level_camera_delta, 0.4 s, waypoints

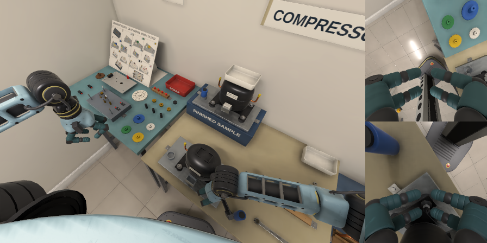R 124 654 114, 0 100 0, -95 0 -30, 14, tips 19 -15 109, 19 15 109, -19 15 109, -19 -15 109. L -317 457 271, 0 100 0, 90 0 44, 14, tips 19 15 109, 19 -15 109, -19 -15 109, -19 15 109. Base. Camera 1493, 0 80 59, 100 0 0

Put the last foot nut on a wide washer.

R662492511500514501501t500500500i500500500m500500500r500500500 L501500500500500500501t500500500i500500500m500500500r500500500 B500500500
